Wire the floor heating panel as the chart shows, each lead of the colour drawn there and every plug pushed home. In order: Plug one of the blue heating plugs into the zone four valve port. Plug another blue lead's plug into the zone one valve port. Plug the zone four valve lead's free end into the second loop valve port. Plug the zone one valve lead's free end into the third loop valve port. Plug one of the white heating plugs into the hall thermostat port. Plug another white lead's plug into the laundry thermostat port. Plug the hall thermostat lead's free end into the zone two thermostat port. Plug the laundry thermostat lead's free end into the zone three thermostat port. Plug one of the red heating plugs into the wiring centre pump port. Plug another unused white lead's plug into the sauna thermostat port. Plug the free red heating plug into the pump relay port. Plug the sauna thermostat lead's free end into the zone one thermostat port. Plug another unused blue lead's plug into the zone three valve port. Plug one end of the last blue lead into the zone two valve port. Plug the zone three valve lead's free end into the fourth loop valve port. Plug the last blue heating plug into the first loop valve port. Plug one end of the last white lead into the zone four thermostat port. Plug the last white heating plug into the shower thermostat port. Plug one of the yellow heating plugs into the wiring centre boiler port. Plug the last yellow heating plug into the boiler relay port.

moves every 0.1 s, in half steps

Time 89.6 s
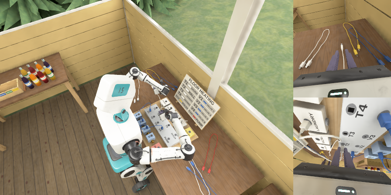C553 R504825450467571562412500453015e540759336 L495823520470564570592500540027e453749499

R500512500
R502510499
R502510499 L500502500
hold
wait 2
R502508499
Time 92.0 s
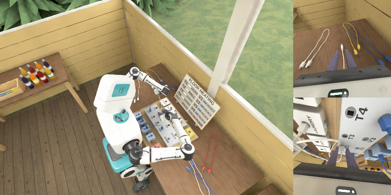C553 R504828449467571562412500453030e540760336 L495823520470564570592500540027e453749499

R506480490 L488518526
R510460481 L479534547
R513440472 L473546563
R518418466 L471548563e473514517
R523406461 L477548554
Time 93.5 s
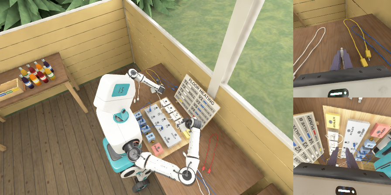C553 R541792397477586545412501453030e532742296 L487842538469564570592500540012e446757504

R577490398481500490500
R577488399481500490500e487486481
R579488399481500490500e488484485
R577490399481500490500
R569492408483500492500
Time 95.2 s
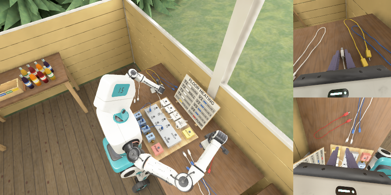C553 R572786356488597522412500453030e528738290 L486842538469564570592500540021e446757504

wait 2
L502500499
L503496495
L506496492
L506498490
L502502493
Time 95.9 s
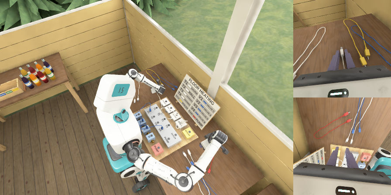C553 R572787356488597522412500453030e528738290 L487841537469564570592500540022e446757503

L501504498
L500504500
hold
hold
L500502500500502500478
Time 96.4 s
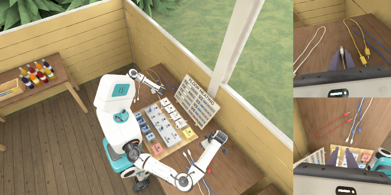C553 R572786356488597522412500453030e528738290 L487842537469564570592500540022e447757503

hold
hold
hold
hold
hold
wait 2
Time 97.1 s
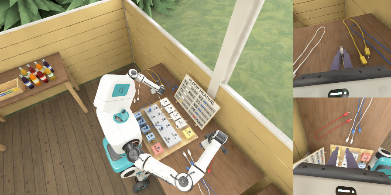C553 R572787356488597522412500453030e528738290 L487842536470564571592500539012e446757503

R502508499494504500503 L500492500
R505520495484510500500 L499480498499498498500
R510536489469516502500 L501458496500496492500
R513552486459522500500 L502438491498494486500e473460517
R516566483448530497500 L506418482498490476500e460450521
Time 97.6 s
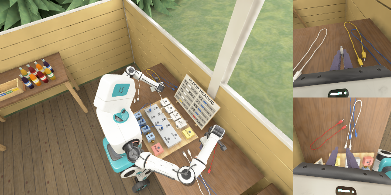C553 R574796353489599497406489468033e532737297 L488831535474567569590492542012e443752506

R517576479438534493500 L506402474497486464500e450442521
R519578479437536489500 L507392465494482454500e434448523
R519576479438534485500 L508388459490478447500e429460520
R516566481444528483500 L510394450488474445500e438464514
R512558484452522483500 L513410439486472448500e458472507
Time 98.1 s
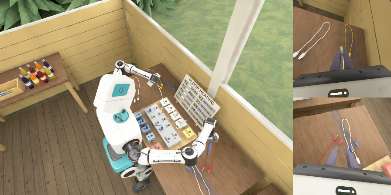C553 R579816348492584446400493505033e540742323 L490802523497579561568457560012e425739511

R512542489468516488500 L517434423487472452500e480480501
R509526494482508492500 L522458410486472454500e499488498
R503512497491502496500 L524482395485474458500e519494495
L528502383484474461500e539496490
L529512379484474463500e554498484
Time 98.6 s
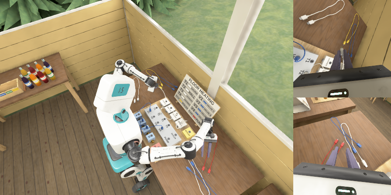C553 R580821347493576436401500511033e540747334 L497794495517584552529445579012e427736510

L528514377483474465500
L528516377481476466500
L530516377478476464500
L530514377478474464500e579500455
L528514377477474467500e577482445
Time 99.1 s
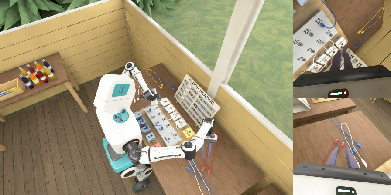C553 R581821347493577436401500511033e540747334 L505798461534583543491457590012e448737501

L528518383475474465500e570492445
L526522392475474465500
L520530410473474466500
L515540432471476466500
L510552458474480472500
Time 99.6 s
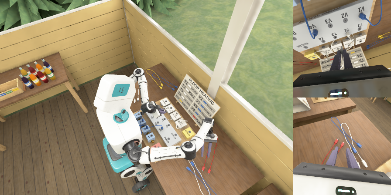C553 R581821347493577436401500511033e540747334 L511807436551579534460487591012e465742488

L505560478479484476500
L501556489486490485500e501544504
L501546496492496492500e501528504
L500534500
L499522502
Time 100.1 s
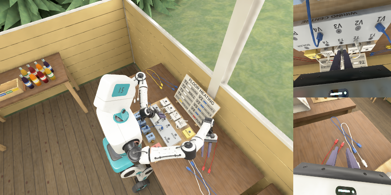C553 R580821347493577436401500511033e540747333 L512820434557576530453500588012e466752487

hold
L500502500
hold
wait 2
L500506500
L502512499
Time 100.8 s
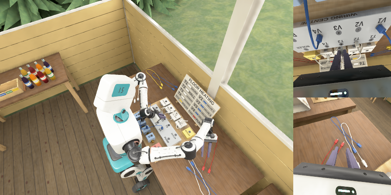C553 R580821347493577436401500511033e540747334 L512821434557577530453500589012e466754487

L502518499
L500522500
L498520501
L500514500
L500510500
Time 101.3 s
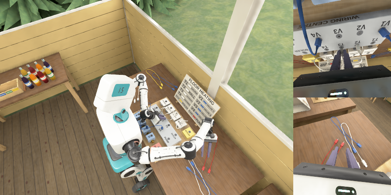C553 R580821347493577436401500511033e540747334 L512825434557576530453500588012e466757487

L500510500
hold
hold
L499508498
L499512498
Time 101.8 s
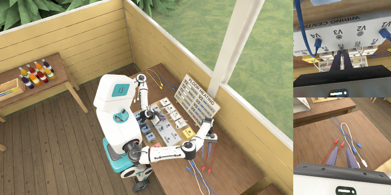C553 R580821347493577436401500511033e540747334 L512826434557576531453500588012e466757487

L502518499
L502524499
L502526499
L500522500e499506498
Le499504498
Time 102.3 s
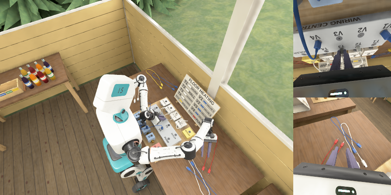C553 R580821347493577436401500511033e540747334 L512828434558575531453500588012e466758486

hold
hold
hold
L500510500
L500500500497500505518
L499498498
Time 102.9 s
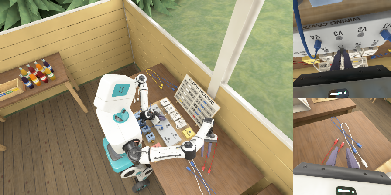C553 R581821347493577436401500511033e540747334 L512828434557576531453500588012e466758486

L499498498498500501500
hold
hold
hold
R499502498 L500498500
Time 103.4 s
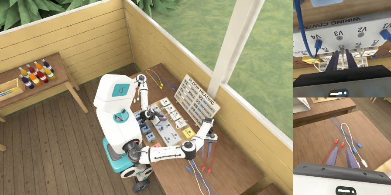C553 R580821347493577436401500511033e540747334 L512827434557576530453500588030e466758486

R499512490498502499500 L496490499
R497524480496502499500 L491480496
R495542464494500502500 L483460492
R496556452492498502500 L476440488e507466494
R495560448490500501500 L470418487501502502500e506432490
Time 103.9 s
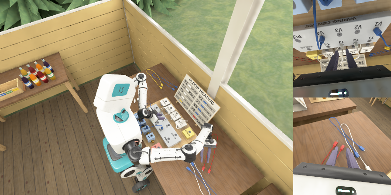C553 R580831338492573432401500511033e540751331 L507816432557577530453500589030e467753486

R495556456492500500500 L469406493501504504500e496394491
R496546470 L471412514504510509500e466388521
R498536484 L471424540506520515500e427420554
R498522492500500500500 L475444571508534523500e388476593
R499512498 L479464594509544529500
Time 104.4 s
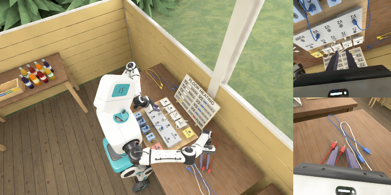C553 R579841331492571430401500512033e540758329 L499796443551583522474490596030e452733497

R498506501 L482478606509548529500
R496504499500500500467 L482482608507550527500
R496504499 L482484608507552525500
R498502501 L484484607506554523500
L483484610506556521500
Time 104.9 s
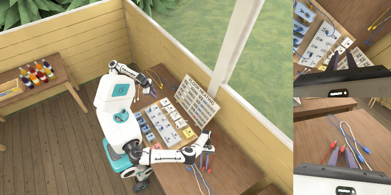C553 R578842332492571430401500512017e540758329 L494791472536593505525486596030e413739513

L482482614503560520500
L481484617501562518500
L481486619498564517500e484504500
L481490619497564513500e502496499
L482494608496558509500
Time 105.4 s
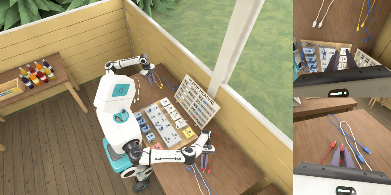C553 R578842332492571430401500512015e540758329 L489787504519597484575496566030e403742514

L486498588496548507500
L491500560497534505500
L497500536499520502500
L500500516502510501500
hold
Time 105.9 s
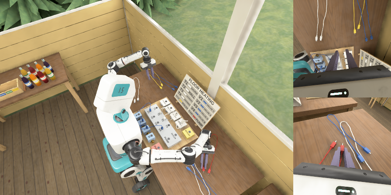C553 R578842332492571430401500511015e540758329 L487786516512597477589500546030e409742514

hold
hold
hold
R500494500 L496504501497492503497
R500482500502500499500 L490508501493482504500
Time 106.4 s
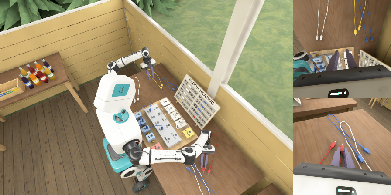C553 R578841332492571430401500511015e540758329 L486787516511597477586502550028e409742514

R500466500508498500500 L482516501487468507500
R497452503516498500500 L476522502485454512500
R495444505531496498500e491442424 L472528503480442518500
R493438506543492499500 L468532502476436521500
R489438507557490498500 L463534501475434525500
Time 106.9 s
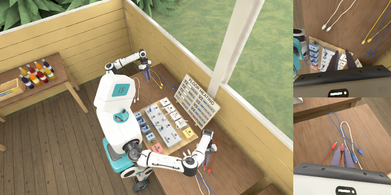C553 R577827333496588452400499506015e538745311 L479794517512593465549525583027e402746514

R488442509567488495500 L463532501476436527500
R488444511571486494500 L464532503475436529500
R488446511572484492500 L464534503475436531500e479506497
R488446511574484489500 L464534503476438533500e483502498
R487446512573484487500 L466532503476438535500
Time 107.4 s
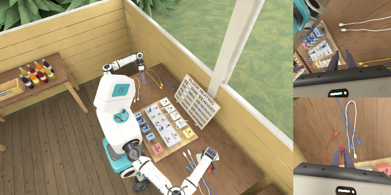C553 R573811336506598520401508492015e517746274 L468803518511586450484551584027e396748514

R488446511573486485500 L466534503477440537500
R487448512572486483500 L466534503477442539500
R485448514570484482500 L464534503478442541500
R482450517563486482500 L464534503476442543500
R472462526550484485500 L466534503477444545500
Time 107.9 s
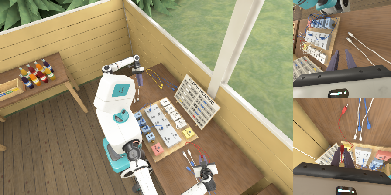C553 R569797340513565575405530491015e493755258 L459813518511577437425548545027e393752513

R459474540532482488500e471520491 L466532503477448545500
R442486556513476493500 L464534503475448548500
R427498570498472499500 L466534503476450550500
R415510580485468504500 L470530504479458545500
R412516583477466506500 L474524503483464539500
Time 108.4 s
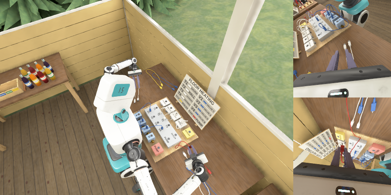C553 R550796358495563578411532468015e493755258 L449821519511566426401512497027e396755513

R410516585475464508500 L480518501489474530500
R408516586478462510500 L488512501492486518500
R412518585482460511500 L496506501496494507500
R417522579485460512500e592466575
R428530566486460516500e588464585
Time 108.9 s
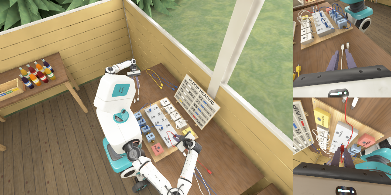C553 R526801381462574556428514432015e515747273 L447824519511564424401500486027e397757514

R444538554488460518500e582480593
R462550537492466517500e565502584
R477558522493474514500 L500500500
R490554509496484509500
R499546502499492504500
